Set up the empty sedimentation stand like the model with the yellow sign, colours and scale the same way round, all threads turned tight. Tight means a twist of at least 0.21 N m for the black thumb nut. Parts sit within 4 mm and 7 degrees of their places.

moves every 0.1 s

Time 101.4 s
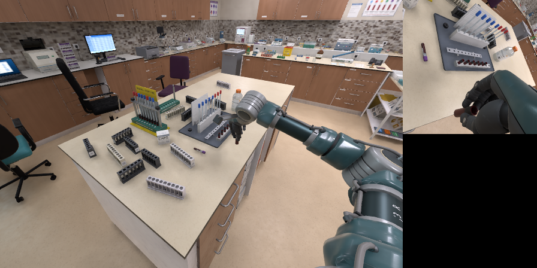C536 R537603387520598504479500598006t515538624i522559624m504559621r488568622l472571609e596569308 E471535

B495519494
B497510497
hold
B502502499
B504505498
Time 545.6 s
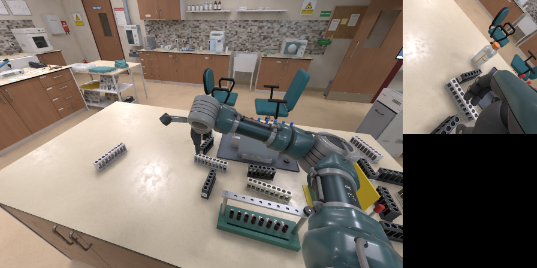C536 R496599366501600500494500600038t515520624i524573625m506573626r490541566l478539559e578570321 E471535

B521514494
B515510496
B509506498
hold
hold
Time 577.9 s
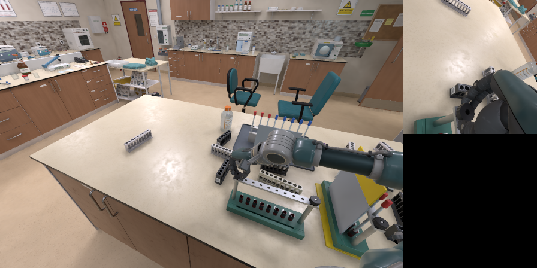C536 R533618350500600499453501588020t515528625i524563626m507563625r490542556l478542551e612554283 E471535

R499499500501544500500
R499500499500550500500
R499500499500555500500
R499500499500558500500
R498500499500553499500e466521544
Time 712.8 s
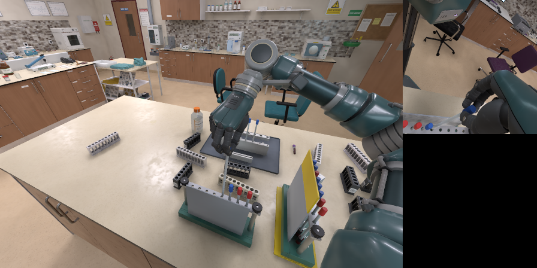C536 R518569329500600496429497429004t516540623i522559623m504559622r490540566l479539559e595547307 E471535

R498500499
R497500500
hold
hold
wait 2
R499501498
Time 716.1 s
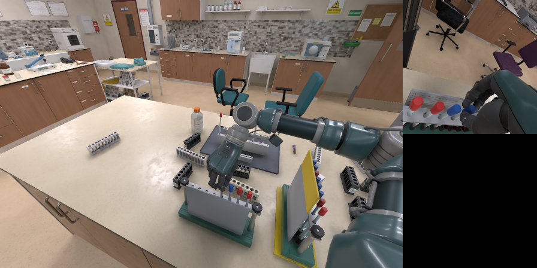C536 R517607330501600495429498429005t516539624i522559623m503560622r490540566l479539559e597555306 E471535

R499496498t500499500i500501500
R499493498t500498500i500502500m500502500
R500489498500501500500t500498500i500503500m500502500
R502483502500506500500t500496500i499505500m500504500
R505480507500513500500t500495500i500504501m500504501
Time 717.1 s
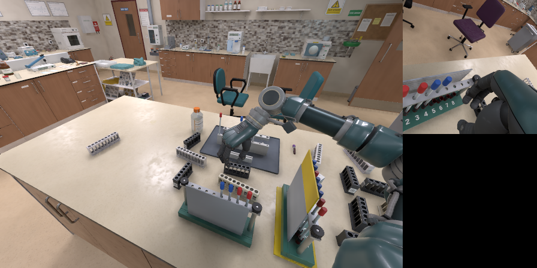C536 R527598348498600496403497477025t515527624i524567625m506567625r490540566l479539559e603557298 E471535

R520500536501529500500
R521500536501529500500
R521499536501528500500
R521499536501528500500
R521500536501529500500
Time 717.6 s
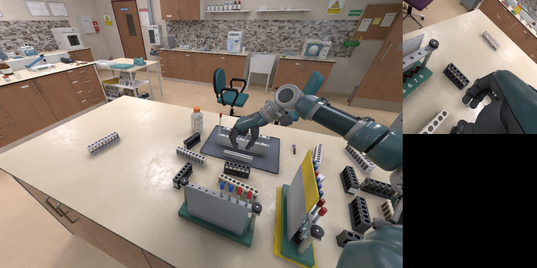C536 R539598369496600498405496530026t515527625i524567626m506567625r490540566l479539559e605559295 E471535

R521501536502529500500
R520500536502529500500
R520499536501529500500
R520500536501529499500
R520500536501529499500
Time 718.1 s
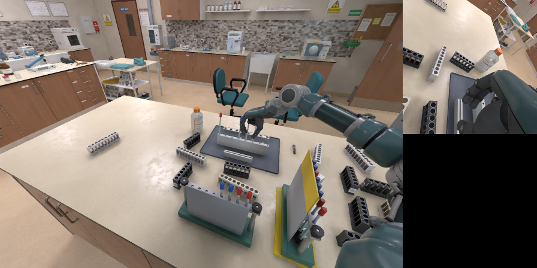C536 R550598389496600502433496574026t515527625i524567626m506567625r490540566l479539559e604558297 E471535

R519500536502529499500
R519500536502529499500
R519500536501529499500e485489517
R519500537501529499500e482486520
R519499537501529499500
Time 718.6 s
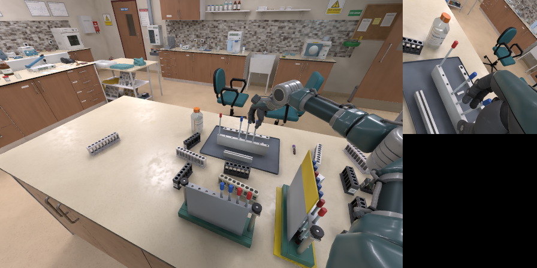C536 R561599410498600505481495598026t515527625i524567626m506567625r490540566l479539559e598554304 E471535

R519501536501529499500
R519502536501529499500
R518504534501527499500
R515505530501525499500
R511507523501520498500
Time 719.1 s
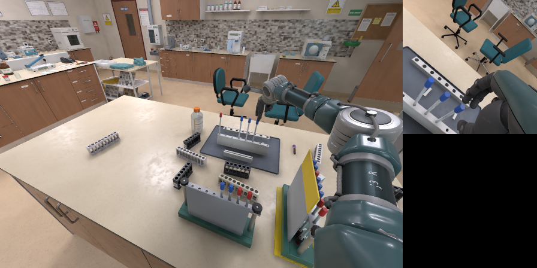C536 R572600428501600506529494595026t515527625i524567626m506567625r490540566l479539559e583550318 E471535

R507508515501513498500
R504506506500507499500
hold
hold
hold
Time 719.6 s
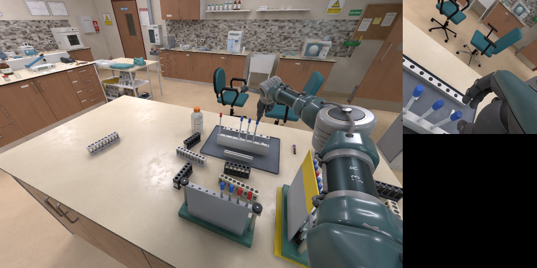C536 R574603432502600506538494592026t515527625i524567626m506567625r490540566l479539559e576551322 E471535

hold
hold
R497508497
R496517497
R497519497
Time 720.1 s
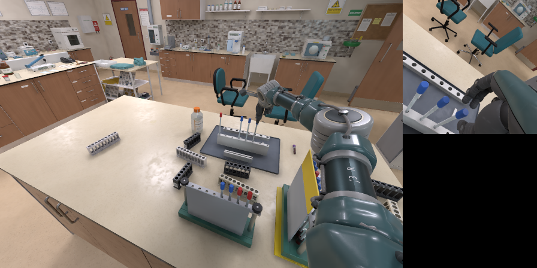C536 R573607432503600506538494592026t515527625i524567626m506567625r490540566l479539559e576553323 E471535

R498515497
R499508497
R499502497
hold
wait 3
R499498496
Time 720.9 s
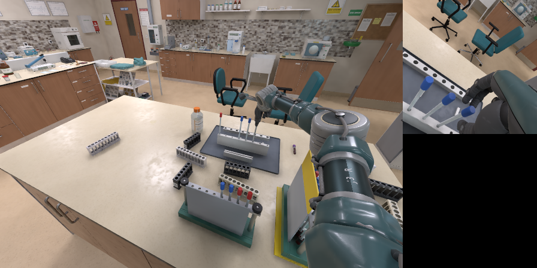C536 R573611432503600506538494592026t515527625i524567626m506567625r490540566l479539559e575554323 E471535

R500498496
hold
hold
hold
Rt500507500i498498500m499497501
Rt501509499i498494499m499494498
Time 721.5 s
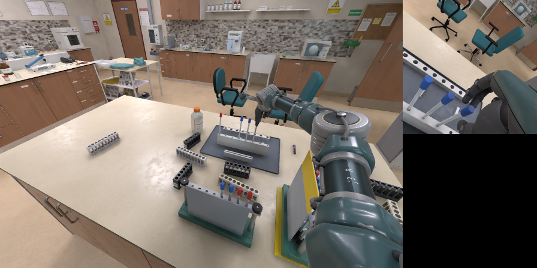C536 R573611431503600506538494592024t515528625i523567626m506567625r490540566l479539559e576554322 E471535

Rt501510499m499494498
Rt501510498i499494499m499494498
Rt501510498i500494498m499495497
Rt501510497i500494498m499495497
Rt501511496m499495497
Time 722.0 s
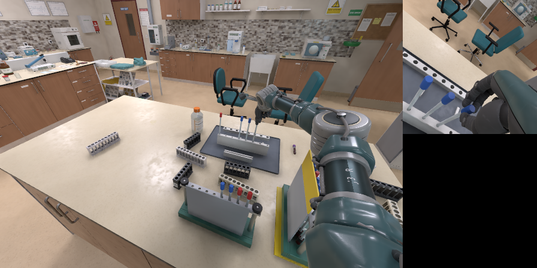C536 R573611431503600506538494592006t516539624i522560624m504559622r490540566l479539559e576554322 E471535

Rt501512496i499494498m500495497
Rm500495497
hold
hold
R499487497m501497499e497495500
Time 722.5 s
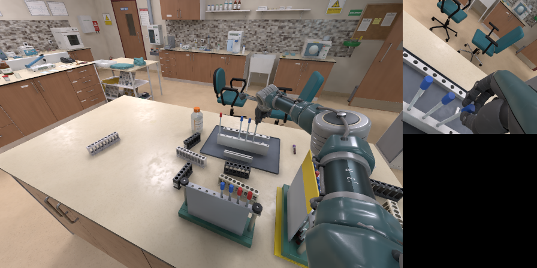C536 R573611431503600506538494592004t516540623i522561624m503557621r490540566l479539559e576554322 E471535

R499475497e497490500
R499468497e496490501
R499467496e496491501
R498464497e494489501
R496463495
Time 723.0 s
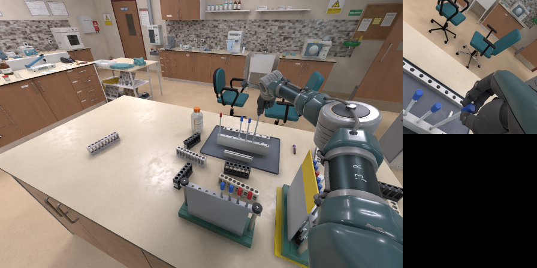C536 R573597431503600506538493592004t516540623i522561625m504557621r490540566l479539559e576548322 E471535

R488467483
R480474470
R479482468
R483489474
R489495486500500500500
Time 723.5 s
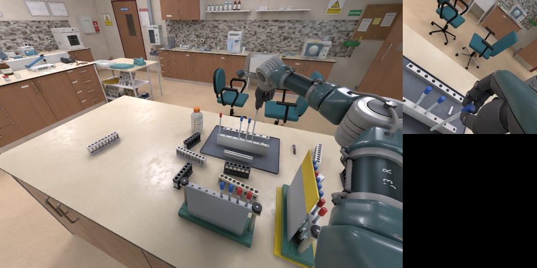C536 R565583421503600507538493592004t516540623i522561625m504557621r490540566l479539559e584544316 E471535

hold
R499500498
hold
R499498495500498500500
R494496487500491500500
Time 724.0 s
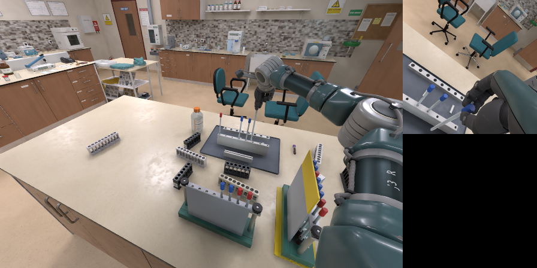C536 R564583419503600506537493593004t516540623i522561625m504557621r490540566l479539559e585544315 E471535

R488494478500483500500
R484493470500475501500
R481492466500471501500e523509480
R480492465500469501500e521510480
R478492464499469501500e517511483
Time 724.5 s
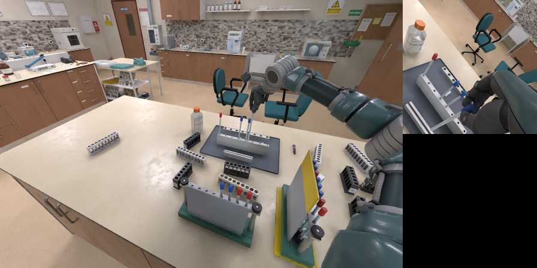C536 R555580405499600507493493600004t516540623i522561625m504557621r490540566l479539559e597549305 E471535

R479493464499469500500e514510485
R479492465500468500500
R479492465499468501500
R479492464499469501500
R479493464499469501500
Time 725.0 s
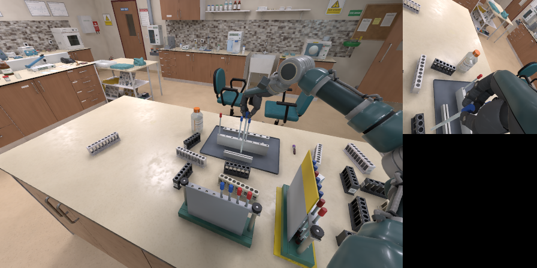C536 R544577387496600504441494580004t516540623i522561625m504557621r490540566l479539559e603554299 E471535

R478493464499468501500
R478493464499468501500
R479492464499468500500
R479492464499469500500
R478492465499469500500
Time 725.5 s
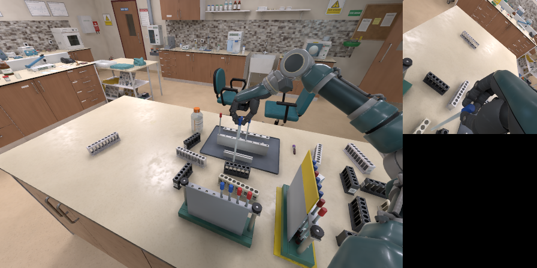C536 R533573368494600501406495535004t516540623i522561625m504557621r490540566l479539559e603554299 E471535

R478493465499468500500
R478493464499468500500
R478493464498469500500e491489509
R478493464498469500500e489487511
R478493464499469500500e487489513
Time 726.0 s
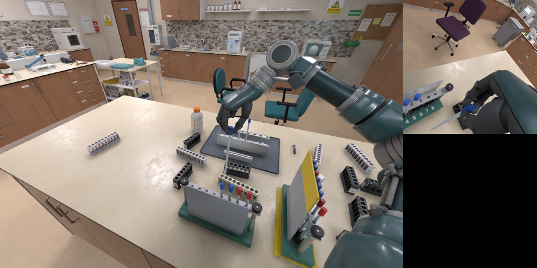C536 R523570352495600497401495484004t516540623i522561625m504557621r490540566l479539559e598549304 E471535

R478495465499469500500e486489513
R480496467499471500500
R482498470499474500500
R486503476499480500500
R490505483499485500500
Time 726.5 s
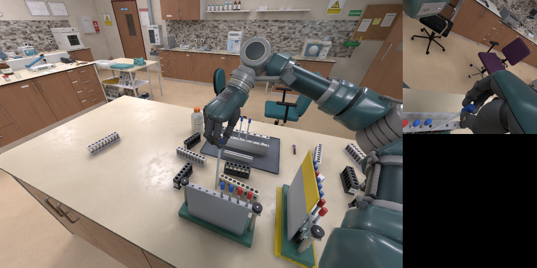C536 R513569335498600494424495435004t516540623i522561625m504557621r490540566l479539559e592544310 E471535

R495504490
R498501495
R499500498500500500500
R499499498
hold
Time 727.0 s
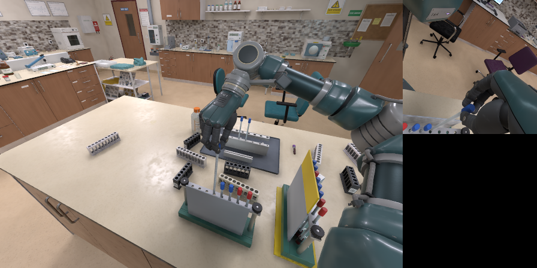C536 R511570332499600493429494430004t516540623i522561625m504557621r490540566l479539559e590544311 E471535

R499500499500500499500
R498501500
R498502499
R499503498
R500504498
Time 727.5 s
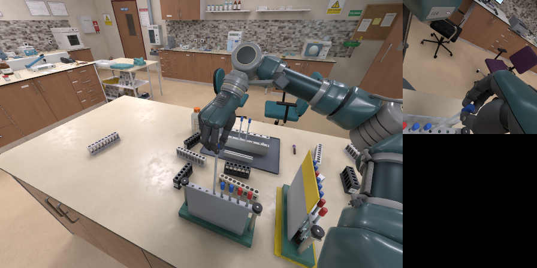C536 R511571333500600493429495430004t516540623i522561625m504557621r490540566l479539559e590544311 E471535

R500504498
R500505498
R499505498
R499503498
hold
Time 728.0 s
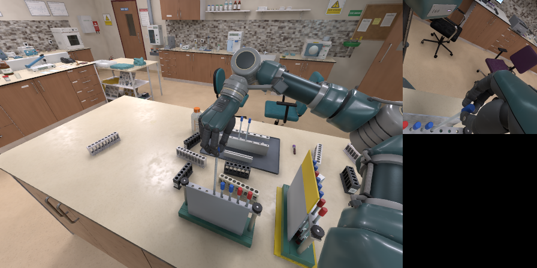C536 R511573333500600493429495430004t516540623i522561625m504557621r490540566l479539559e590545311 E471535

hold
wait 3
R499500499
hold
hold
hold
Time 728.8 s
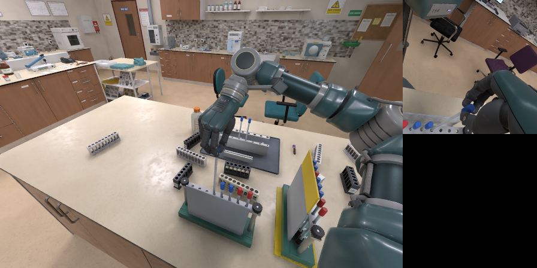C536 R511573333500600493429495430004t516540623i522561625m504557621r490540566l479539559e590545311 E471535

R500512498
R500526498
R500535499e505508497
R499538499
R499540498
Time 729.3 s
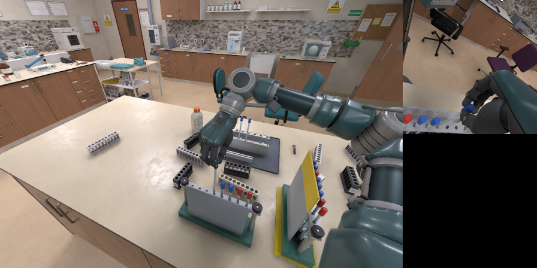C536 R511587333500600493429495429004t516540623i522561625m504557621r490540566l479539559e592548310 E471535

R499540498
R499536498501501500500
R499531498
R500523498
R500516499
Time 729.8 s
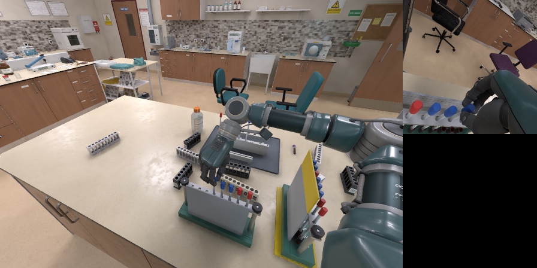C536 R511605333500600493429495430004t516540623i522561625m504557621r490540566l479539559e593553310 E471535

R500508499
hold
R499499498
hold
Rt501508497i499495498m500498499
Rt500503499i500498499m500499499
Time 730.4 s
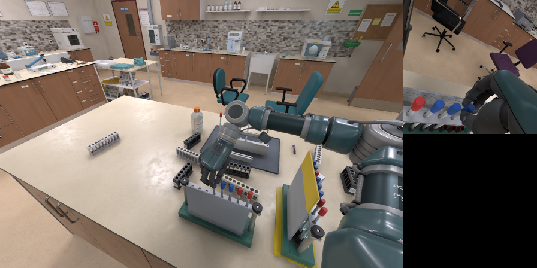C536 R511607333500600493429495430004t516540623i522561625m504557621r490540566l479539559e593554311 E471535

R499498498t500499500i500501500m500501500
R499497498t500499500i500501500
R500496498t500498500i500502500m500502500
R500493498t500498500i500502500m500503500e499495500
R500489497t500496500i500504500m500504500
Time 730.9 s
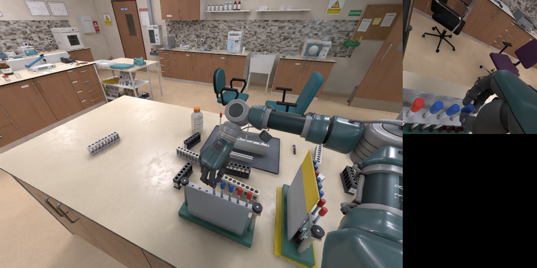C536 R511605333500600493429495430009t516538624i522564625m504560621r490540566l479539559e593553310 E471535

R499484492t500496500m500504501
R499481483t499492500m501504502
R498488467t499493501i501500501m502503503
R497498452
R497504446t500497501
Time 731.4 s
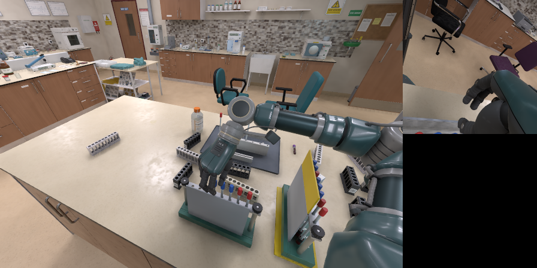C536 R511600320500600493429495430022t515529624i523567625m505565624r490540566l479539559e597553306 E471535

R497505448m501501501
R497505456t500499500
R497504467
R498502481
hold
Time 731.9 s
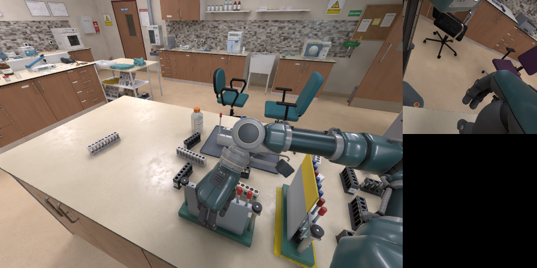C536 R509602301499600493429495430024t515527625i523566626m506566625r490540566l479539559e602556301 E471535

R500500498
hold
hold
hold
B503502500
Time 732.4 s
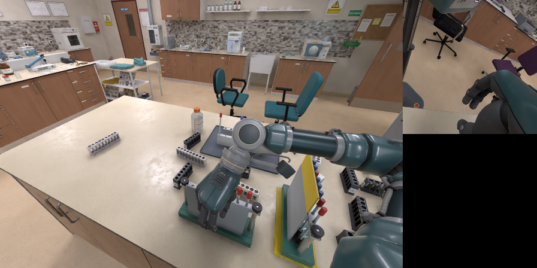C536 R510602301499600493429495430024t515527625i523566626m506566625r490540566l479539559e602557301 E471535

B511509500
B522519500
B533528500
B541534501
B545538501
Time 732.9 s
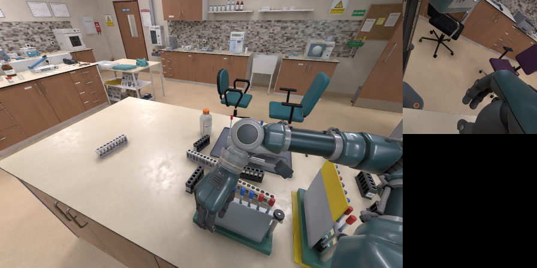C536 R509602301499600493429495430024t515527625i523566626m506566625r490540566l479539559e604556300 E471535

B546539501
B543537501
B537532501
B529524500
B519515500
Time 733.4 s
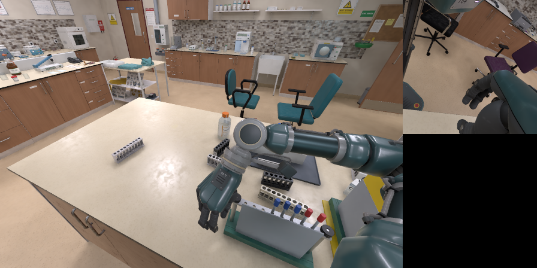C536 R511602300500600493429495430024t515527625i523566626m506566625r490540566l479539559e605557299 E471535

B508506500
hold
hold
hold
hold
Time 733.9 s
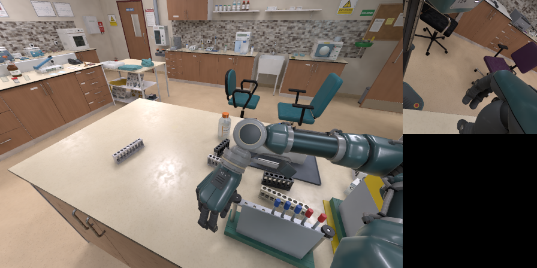C536 R510602301499600493429494430024t515527625i523566626m506566625r490540566l479539559e601557300 E471535

hold
hold
hold
hold
hold
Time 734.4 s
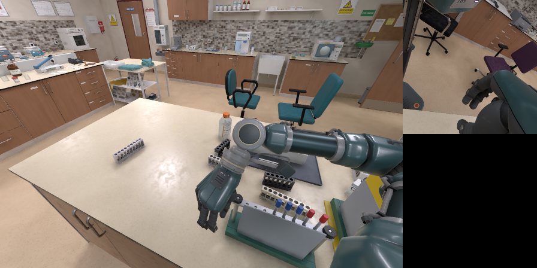C536 R510602301499600493429495430024t515527625i523566626m506566625r490540566l479539559e602557300 E471535

R505494511500507500500t500499500i501501500m500501500
R511490524500515500500
R518491535501522500500
R522494542501527500500
R523496546501529500500
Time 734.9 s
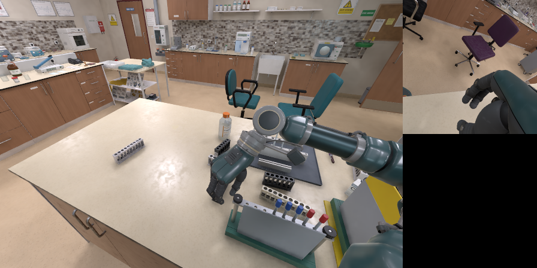C536 R518598318497600494409494459026t515526625i524567626m506567625r490540566l479539559e607560292 E471535

R522498546500529500500
R522499546501528500500
R522500546501528500500
R522500546501529500500
R522499546501529500500
